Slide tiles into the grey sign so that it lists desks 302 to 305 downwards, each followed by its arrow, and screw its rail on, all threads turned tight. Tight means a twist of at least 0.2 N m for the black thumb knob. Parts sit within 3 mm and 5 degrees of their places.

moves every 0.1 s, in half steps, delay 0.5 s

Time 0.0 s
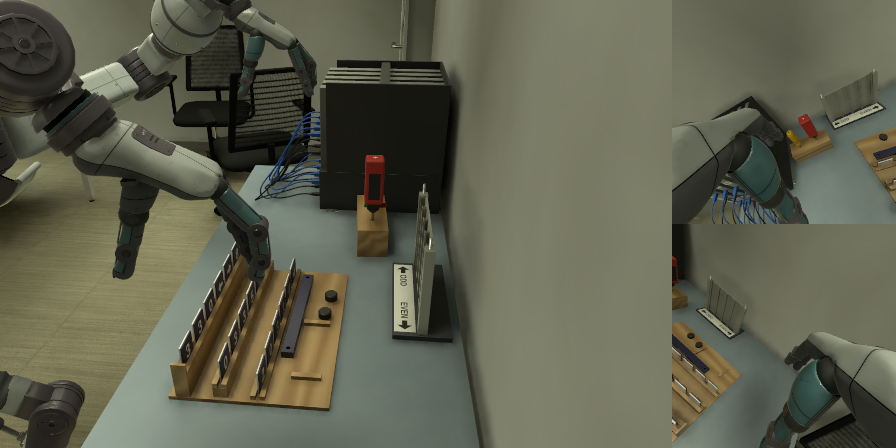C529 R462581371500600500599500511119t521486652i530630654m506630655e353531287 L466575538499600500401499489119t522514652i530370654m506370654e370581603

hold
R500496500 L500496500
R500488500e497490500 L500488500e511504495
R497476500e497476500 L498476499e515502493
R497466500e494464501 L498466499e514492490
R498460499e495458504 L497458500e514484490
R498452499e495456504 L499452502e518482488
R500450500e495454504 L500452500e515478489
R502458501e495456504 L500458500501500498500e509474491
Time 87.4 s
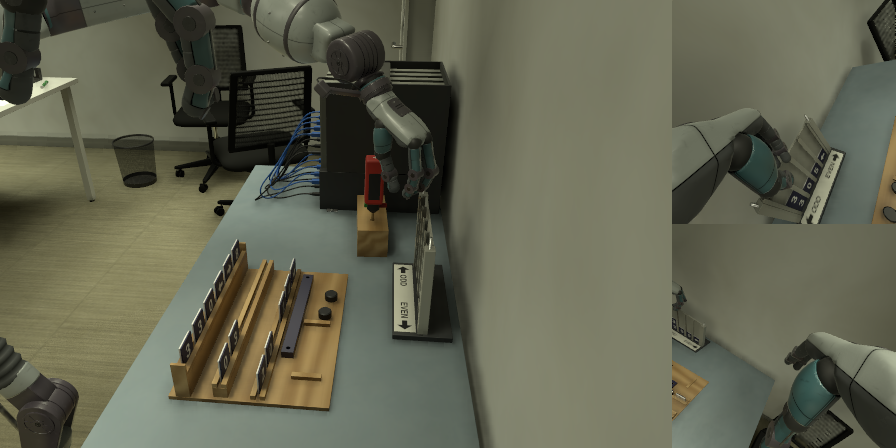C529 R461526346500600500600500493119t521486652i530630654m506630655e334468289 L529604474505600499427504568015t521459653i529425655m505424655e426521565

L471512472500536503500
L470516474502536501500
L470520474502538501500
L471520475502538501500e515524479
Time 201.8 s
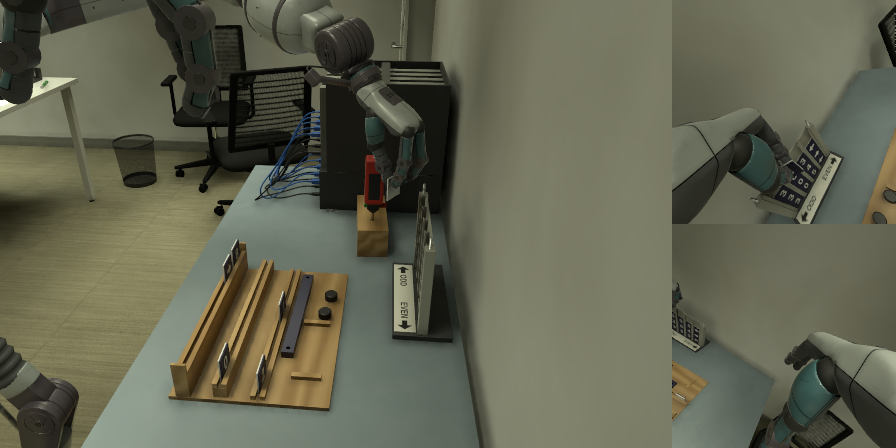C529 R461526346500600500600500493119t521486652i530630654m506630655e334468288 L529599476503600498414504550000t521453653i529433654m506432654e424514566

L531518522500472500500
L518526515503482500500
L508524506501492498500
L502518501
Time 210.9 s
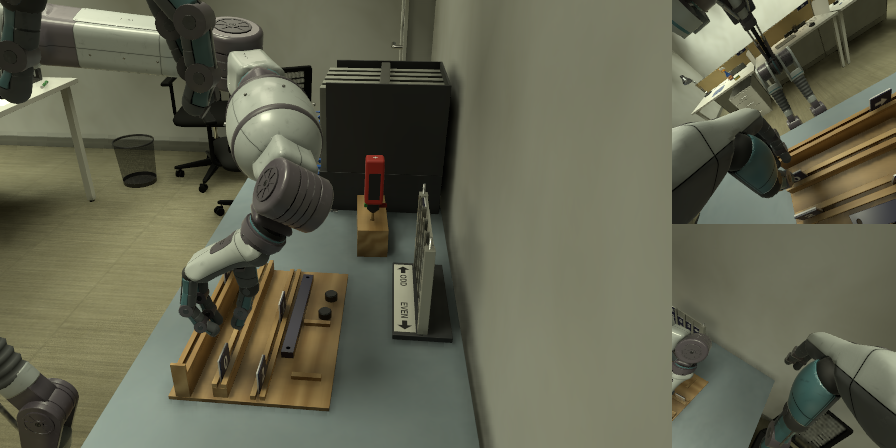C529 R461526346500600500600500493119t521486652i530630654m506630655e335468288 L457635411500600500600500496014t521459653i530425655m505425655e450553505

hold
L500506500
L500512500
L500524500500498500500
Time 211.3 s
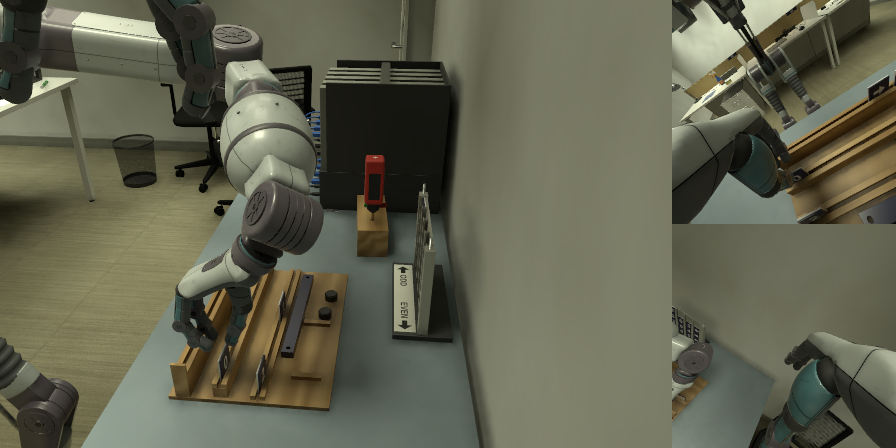C529 R461526346500600500600500493119t521486652i530630654m506630655e334468288 L456639410500600500600500492014t521459653i530425655m505425655e450554504

L501532498
L501532498
L500522500t500498500i500502500m500502500
L500512500t500495500i500505500m500506500
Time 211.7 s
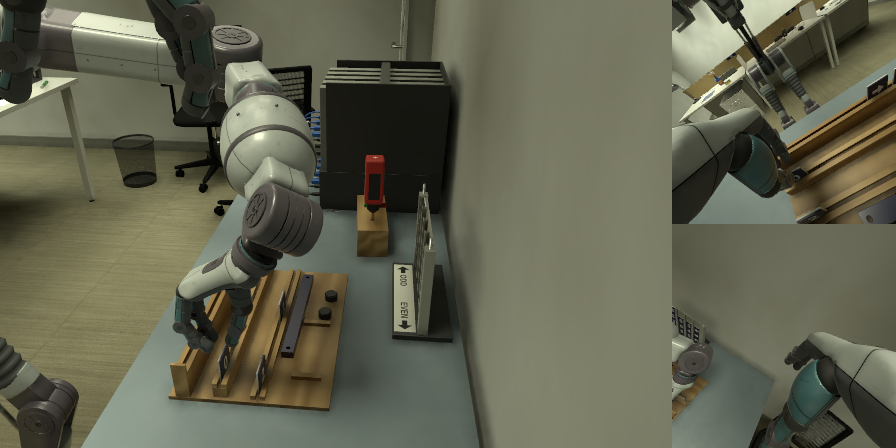C529 R461526346500600500600500493119t521486652i530630654m506630655e334468288 L456640410500600500600500492014t521459653i530425655m505425655e450555504

Lt500495500e502496497
Lt500495500i500506500m500506500
L500500500t500495500i500506500m500506500
Lt499500500i500506500
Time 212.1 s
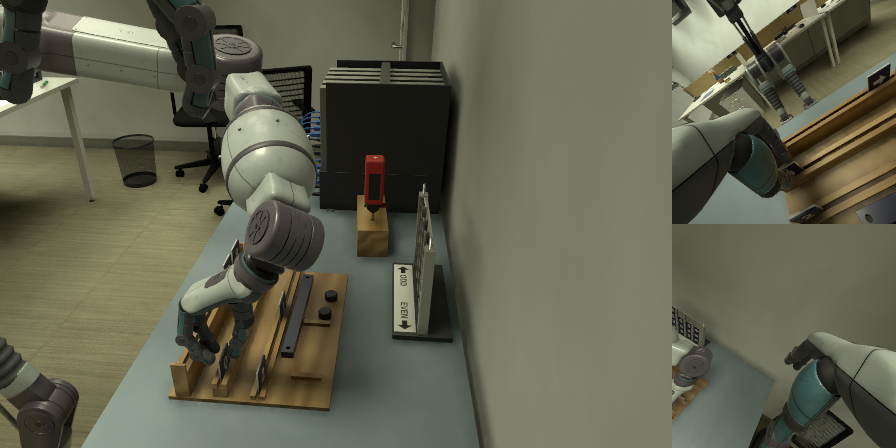C529 R461526346500600500600500493119t521486652i530630654m506630655e334469288 L456647410500600500600500493013t521459653i530425655m506425655e450559503

Lt500495498i500503498m500501498
L500500500t501488496i500505497m501502498
L500492500t502483494i500506496m501503497
L500480500i500508497
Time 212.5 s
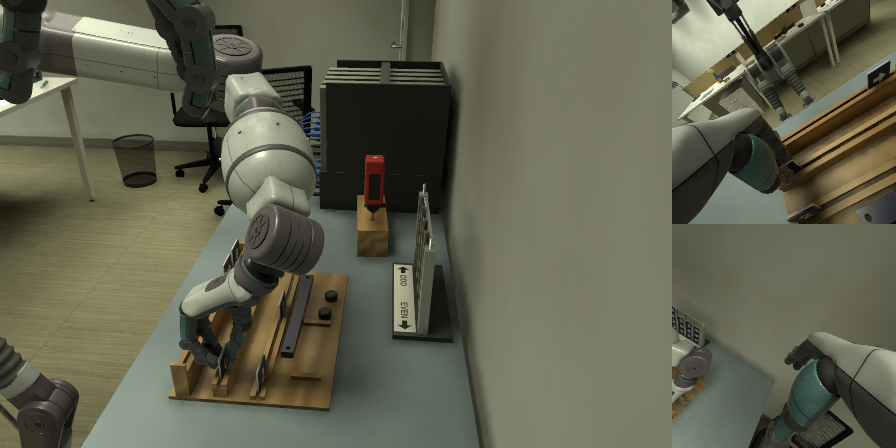C529 R461526346500600500600500493119t521486652i530630654m506630655e334469288 L456647410500600500600500493003t522454654i530431655m505432655e450559503

L507464505500494500500i500509497m500505498
L513452509500486500500t501487496e500474524
L523452519500476500500e498472538
L532460525499468502500e497478547
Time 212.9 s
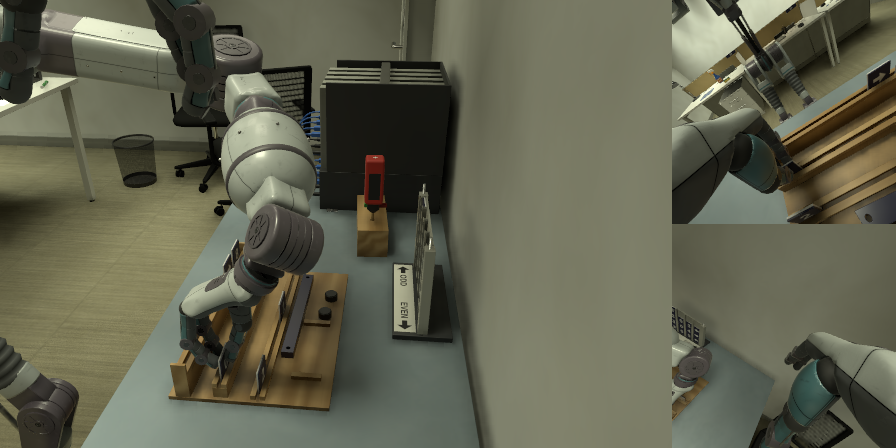C529 R461526346500600500600500493119t521486652i530630654m506630655e334469288 L456647410500600500600500493001t522453653i530432654m506432655e450559503

L535470527499464502500
L538472526498462499500
L539474528498462499500
L536476528499462502500e490488549
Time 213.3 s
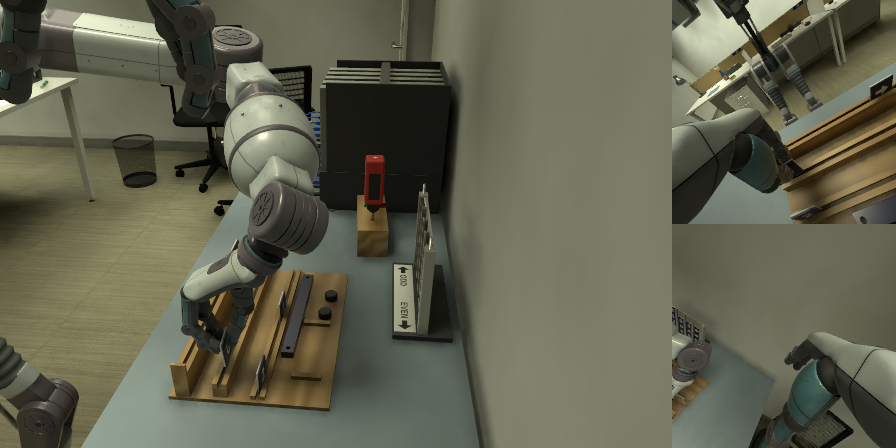C529 R461525346500600500600500493119t521486652i530630654m506630655e334468288 L459638412501600500600499503000t522452653i530432655m506432655e450554508

L536476528499462502500e490486549
L536476528498462499500e487486550
L536478528498462499500e486490551
L538476526498462499500e486486548
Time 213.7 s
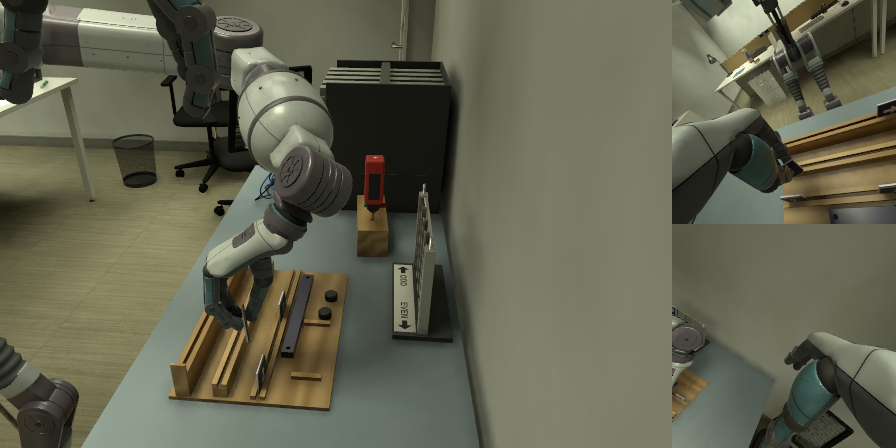C529 R461526346500600500600500494119t521486652i530630654m506630655e334469288 L465632417500600500596500527000t522452653i530432655m506432655e449552516

L535480527497462500500e485490546
L536474528497462500500e485486546
L536476528498462499500e483486545
L535478527498464499500e483486542
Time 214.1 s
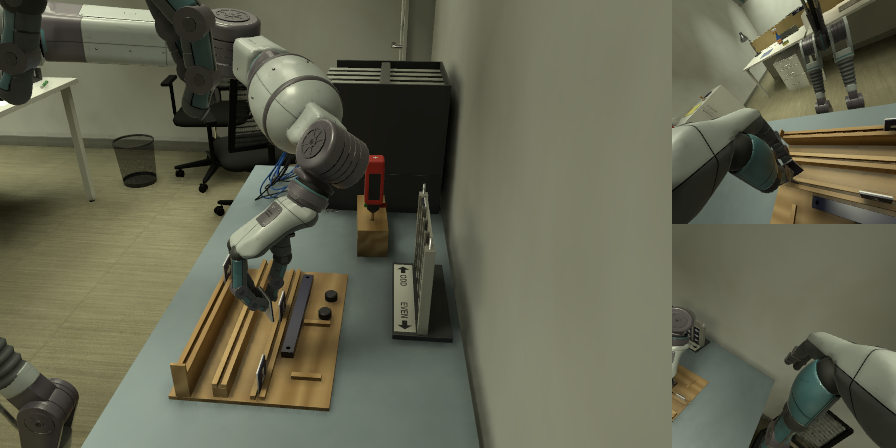C529 R461526346500600500600500494119t521486652i530630654m506630655e335469288 L473627423500600499585500553000t522452653i530432655m506432655e447549527

L538474526498464499500e482482539
L536478528498462499500e482484539
L535478527498462499500e482484539
L536476528498462499500e484480537
